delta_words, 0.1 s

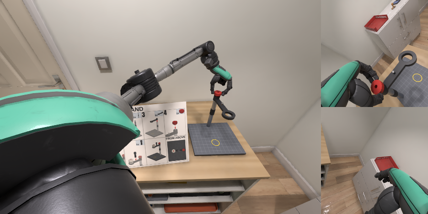R 470 205 -96, 0 100 0, 78 0 62, 96, tips 15 -12 123, 21 106 124, 4 106 125, -13 107 122, -28 104 102. L 282 329 532, -2 100 0, -97 -2 26, 33, tips 16 -22 125, 24 -69 126, 6 -69 125, -10 -43 56, -22 -42 51. Base. Head 52 36. Camera 592, -3 61 79, 100 4 0

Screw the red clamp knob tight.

R left 1 up 1 tipaway 0 L left 1 up 1 near 1 ccw 26 open 4t500501500i500497500m500497500r500500500l501501501 B500500500
